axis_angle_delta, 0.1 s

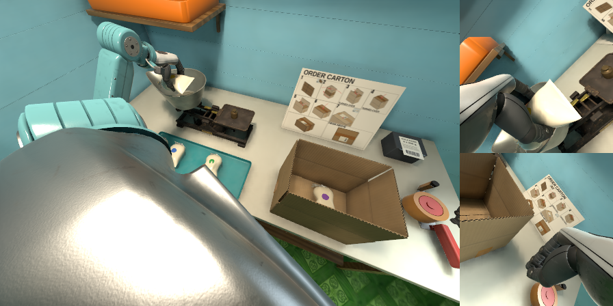R 556 -264 240, 0 0 -100, 63 78 0, 0, tips 13 39 123, 21 48 125, 4 50 125. L 296 593 309, 13 11 -99, -89 -42 -16, 38, tips 15 -19 124, 21 -71 125, 4 -72 125. Base. Head 49 56. Camera 88 54 641, 37 42 -83, 75 -66 0

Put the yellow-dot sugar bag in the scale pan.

right position: 0.0 0.0 0.0; thumb: 0.0 0.2 -0.1; index: 0.0 0.3 0.0; middle: 0.0 0.0 0.0
left position: 3.4 5.3 0.1; rotation: -0.05 -0.13 0.99 11.6; gripper: 2.2; thumb: 0.1 -1.2 -0.2; index: 0.0 0.7 -0.1; middle: 0.0 0.6 -0.2
base: 0.0 0.0 0.0
